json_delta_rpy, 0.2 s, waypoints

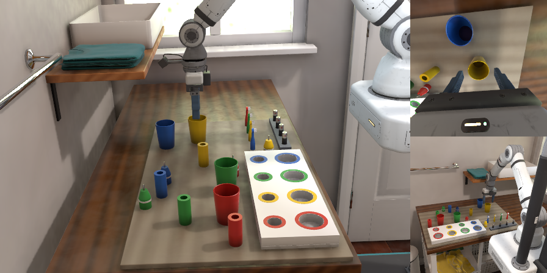R 634 -33 112, 0 0 -100, -1 -100 0, 72. Base. Camera 606 1225 570, 0 -92 -40, -100 1 -4

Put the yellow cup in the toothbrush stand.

{"arm": {"position": {"x": 2.0, "y": 0.0, "z": -2.0}, "rotation": {"roll": -0.2, "pitch": 0.2, "yaw": 0.5}}, "base": {"forward": 0.3, "left": -0.1, "turn_left": 0.1}}
